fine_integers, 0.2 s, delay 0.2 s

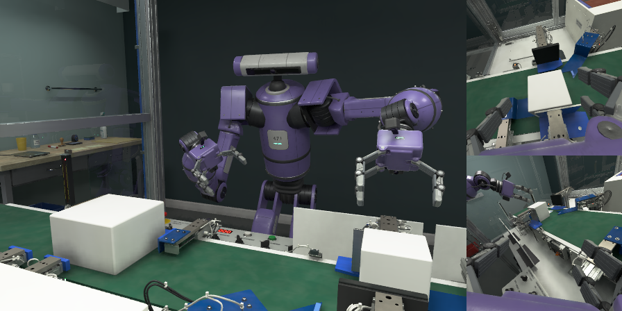R 548 -23 1058, 49 82 -31, 65 -58 -50, 128. L 755 448 1090, 77 1 -64, 1 -100 0, 128. Camera 1497 409 1299, -90 -39 -17, -40 92 -1
54774,-2295,105801,-19732,-4850,-10379,12792,75460,44750,109023,-28444,-116,-13261,12799

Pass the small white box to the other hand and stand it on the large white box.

54761,-2291,105770,-19712,-4822,-10381,12800,76842,44712,107732,-28851,-161,-12480,12800
